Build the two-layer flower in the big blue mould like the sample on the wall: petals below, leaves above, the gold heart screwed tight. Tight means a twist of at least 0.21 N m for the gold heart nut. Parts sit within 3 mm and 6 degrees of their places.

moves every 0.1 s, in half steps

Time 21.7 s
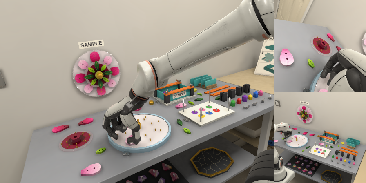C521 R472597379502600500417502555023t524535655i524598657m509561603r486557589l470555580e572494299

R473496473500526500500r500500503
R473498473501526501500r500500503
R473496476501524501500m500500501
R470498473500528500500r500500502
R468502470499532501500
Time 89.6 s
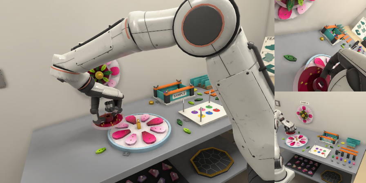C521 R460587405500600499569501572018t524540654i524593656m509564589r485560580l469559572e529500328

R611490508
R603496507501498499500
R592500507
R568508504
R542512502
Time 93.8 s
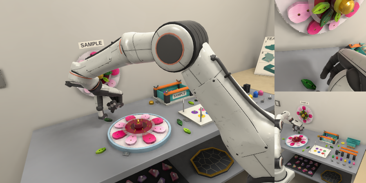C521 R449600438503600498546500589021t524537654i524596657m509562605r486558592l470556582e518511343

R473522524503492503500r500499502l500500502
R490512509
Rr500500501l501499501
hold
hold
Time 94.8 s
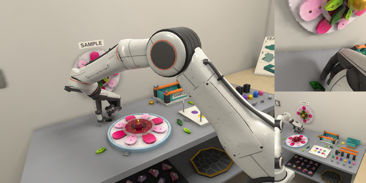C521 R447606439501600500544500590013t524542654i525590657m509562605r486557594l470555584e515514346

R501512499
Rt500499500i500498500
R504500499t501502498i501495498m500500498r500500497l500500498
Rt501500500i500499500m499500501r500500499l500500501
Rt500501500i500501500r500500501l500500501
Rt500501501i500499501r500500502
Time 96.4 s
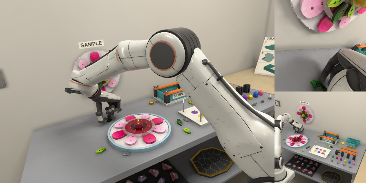C521 R447607439501600500544500590005t524546655i525584657m509562598r486557588l470557579e515514346

Rm500500496r500501496l500501497
Rm500500496r500501496l500501497
Rm500500496r500501496l500501497
Rm500500496r499501496l500501497
R503494497m500501496r499501497l500501497
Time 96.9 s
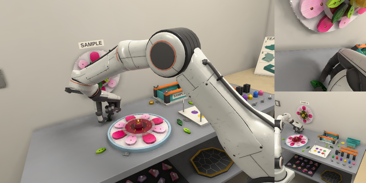C521 R447607440501600500544500590005t524546655i525584657m509562592r486558582l469559574e515514346

R505480493
R512464487499494501500m500502498r500502498l500501498
R527450468499478501500
R544446447500464500500
R553452434500454500500
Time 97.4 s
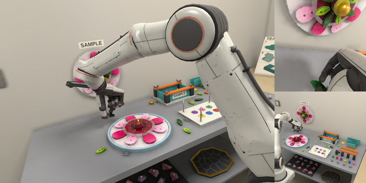C521 R454596431501600500526500597006t525546655i525584657m509564589r486560580l469560572e526505338

R558466427500450500500
R561478424500446500500
R564484421500444500500
R562492423497446500500
R558500427497450500500
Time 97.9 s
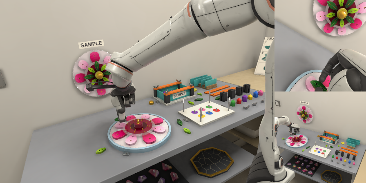C521 R470592410501600500474500597006t525546655i525584657m509564589r486560580l469560572e554493316

R548510443497460500500
R533516462497474500500
R517514483497488500500
R506506495
hold
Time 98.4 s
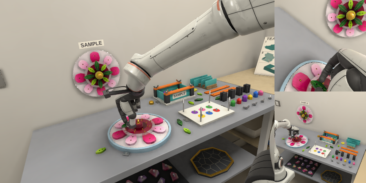C521 R476594403501600500458500591006t525546655i525584657m509564589r486560580l469560572e563493307

hold
hold
hold
R501502499
hold
hold
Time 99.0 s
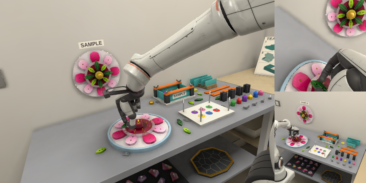C521 R476595403501600499458501591006t525546655i525584657m509564589r486560580l469560572e563493308

hold
R500504500
R500510500
R500514500
R501512499
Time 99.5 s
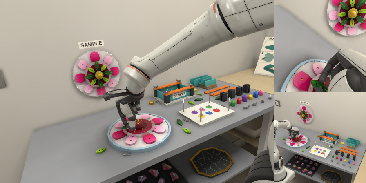C521 R476597403501600499458501591006t525546655i525584657m509564589r486560580l469560572e562493308

R501510499
R503508500
hold
hold
hold
Rt500504499i500497499
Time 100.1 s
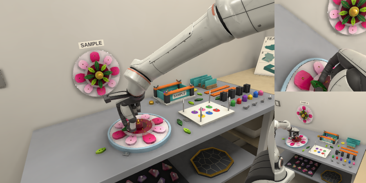C521 R476599403501600499458501591006t525546655i525584657m509564589r486560580l469560572e562493309

R500496500t500501500i500499500
Rt500499500i500501500
R501494499t500498500i500502500
R497486494t500497500i500503500
R487478488500498500500i499504500m500499506r500500504l501497503
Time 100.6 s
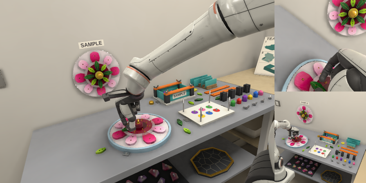C521 R475597402501600500458501591010t524544655i525587657m509564589r486560580l469560572e562493308

R465478470500496500500t500499500m500499508r500498505l500498504
R443482452500492500500m500499508r500496506l501497508
R427496436500490500500m500500508r500498508l501499505
R423510432499488501500m500500503l501499503
R427522436499490501500m500500503r500501505l500500502
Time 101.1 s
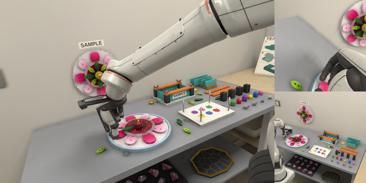C521 R457595387501600500451500587011t524544655i525589657m509562600r486557590l469556580e561493310

R439530447499492501500m500500503r500500503l500500502
R460534464499494501500r500500503l500500502
R480528480m500500503l501500502
R493516493497498503500m500500503l501500502
hold
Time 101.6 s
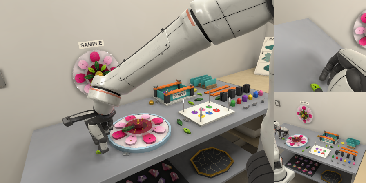C521 R449602380501600500447501585011t524544655i525589657m509562605r486557594l470556583e554493313

Rl500499502
hold
hold
hold
R501510499
R503520497500502500500
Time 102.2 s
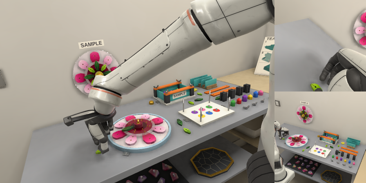C521 R449603380501600499447501585011t524544655i525589657m509562605r486557594l469555585e554493313

R503522497
R503514500
hold
R503500500
hold
hold
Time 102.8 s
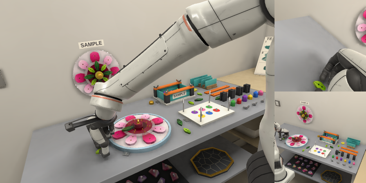C521 R450607380501600499448501585011t524544655i525589657m509562605r486557594l469555585e553493314

Rt500503500i500497500
Rt500505500i501494500
hold
Rt500504500i501494500
Ri501494500
Rt500498499i500499499
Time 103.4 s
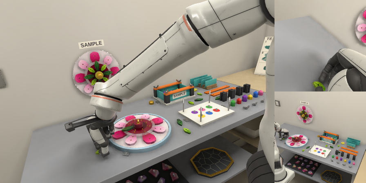C521 R450607380501600499448501585003t524548655i526583657m509562605r486557594l469555585e553493314

Rt500501498i500498498m500500499r500500499l501500499
Rt501504497i501496497m500500496r500500496l501501497
Rt501506498i501495498m500499495l501501496
Rm500500495r500500496l501501496
R501496501t501507498i501494498m500500495r500500496l501501496
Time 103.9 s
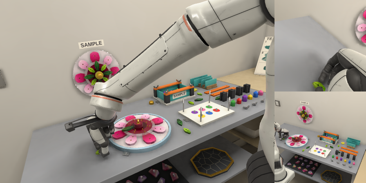C521 R450607380501600499448501585003t525548655i526582657m509561601r486557590l470556581e553493314

Ri501493497m500500496r500500496
Rm500500496r500501496l500501497
Rm500500496r499501496l500501497
hold
R503496500m500500496r499501496l500501497
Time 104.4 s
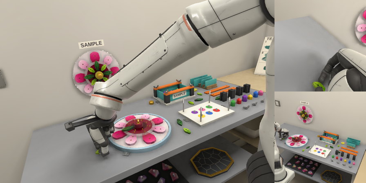C521 R450606380501600499448501585003t525548655i526582657m509562594r486558584l470558576e553493314

R506482500
R512464505500496500500m500501497r500501497l500501497
R529454514501486501500m500501497r500502498
R547450522501478501500
R555456526500474500500
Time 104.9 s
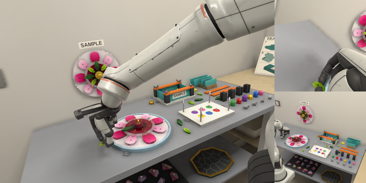C521 R455597383500600500440500580003t525548655i526582657m509563589r486560580l469559572e561493310

R551472524499474499500
R550484525499474499500
R550486525500474500500
R551486524500476500500
R550492523499474499500
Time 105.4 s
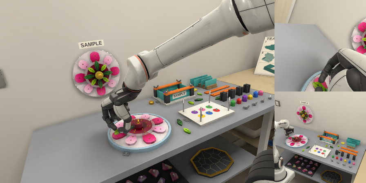C521 R469592390500600500423500563003t525548655i526582657m509563589r486560580l469559572e567493304

R550498525499474499500
R551502527500474500500
R548504524500476500500
R540512518500480500500
R529518514501486499500
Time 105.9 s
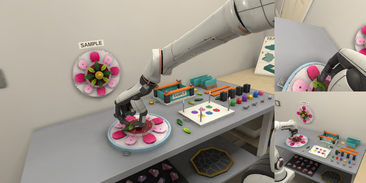C521 R481593396500600499410500544003t525548655i526582657m509563589r486560580l469559572e564493304

R515512508
hold
hold
R501504499500494500500
R501508499500488500500
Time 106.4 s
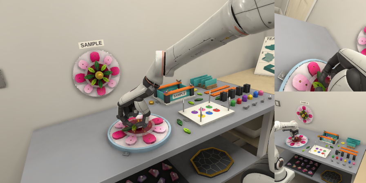C521 R483595397500600500408500540003t525548655i526582657m509563589r486560580l469559572e563493305

R503508500
R503504500
R501506499
R501510499
R500512500
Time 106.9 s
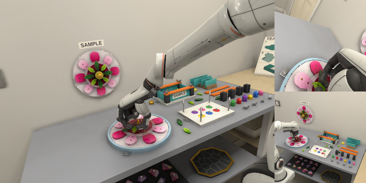C521 R483597397500600500407500537003t525548655i526582657m509563589r486560580l469559572e562493307

R500508500
hold
hold
R501500499
hold
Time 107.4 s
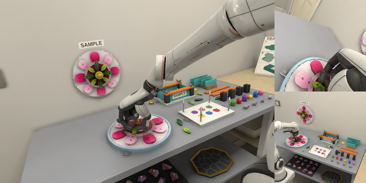C521 R483599397500600500407500537003t524548655i526582657m509563589r486560580l469559572e562493307

Rt501505498i501496498m500501500r500501499
Rt500502499i500498499
R503496500t500499500i500501500m500499500r500499500
Rt500498500m500499500r500499500
R503494500t500497500i500502500
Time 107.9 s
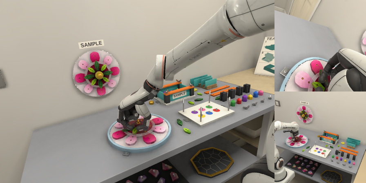C521 R483598397500600499407500537004t524547655i526582657m509563589r486560580l469559572e562493307

R504484502t500494500i499507500m500499505r500499502l500499502
R512472505t500494500i499509500m500499508r500498508l501497508
R536460513500498500500t500496500i499508500m500501510l500499506
R561456523m500500509l501499504
R584466534m499500508r500500503l501498504
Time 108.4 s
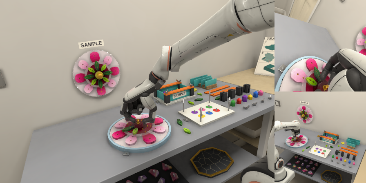C521 R490590400500600500407500536015t524541655i525592657m509562599r486558587l469557579e563493304

R600482540499498499500r500500503l501498504
R607496541m500500503l501498504
R604508541499498499500r500500503l500500503
R604520541r500500503
R601532538497496497500
